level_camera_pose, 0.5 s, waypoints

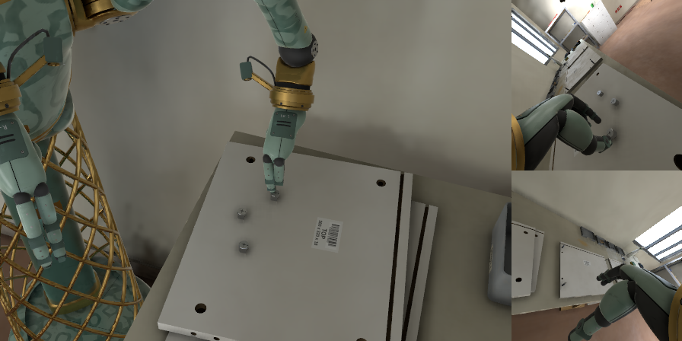R -209 475 377, 0 100 0, 45 0 -90, 81, tips 13 -10 103, 18 89 104, 3 90 105. L 39 674 620, 0 100 0, 18 0 98, 15, tips 12 -20 104, 13 -58 105, 5 -37 62. Camera 754, 1 73 69, 100 -2 0
R448619344500600500545500410081t500500500i500500500m500500500 L510668405500600500518500598015t500500500i500500500m500500500

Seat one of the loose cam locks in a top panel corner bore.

L510669405501600500519500598016t500501500i500499500m500500499
